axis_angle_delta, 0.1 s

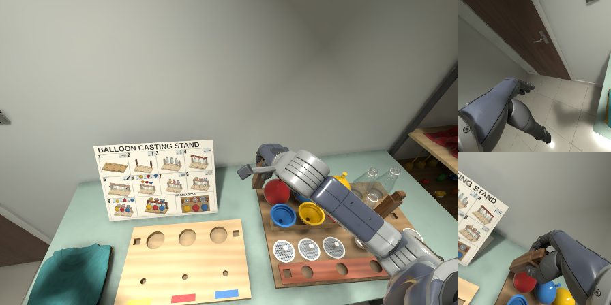R 489 -162 1088, 24 2 -97, 97 -5 24, 26, tips 15 25 124, 23 66 125, 5 66 125, -10 42 56, -22 42 51. L 162 683 1245, 0 0 -100, -60 -80 0, 96, tips 15 12 123, 21 -106 124, 4 -106 125, -13 -107 122, -28 -104 102. Base. Camera 114 -10 1546, 71 -9 -70, -13 -99 0

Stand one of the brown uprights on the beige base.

right position: -0.3 5.2 -1.3; rotation: 0.55 0.84 -0.02 2.8; gripper: 1.1; thumb: 0.3 3.2 -1.2; index: -0.2 -1.7 -0.6; middle: 0.0 -1.6 -0.7; ring: 0.0 -0.1 0.0; little: 0.0 0.0 0.0
left position: 0.0 0.0 0.0
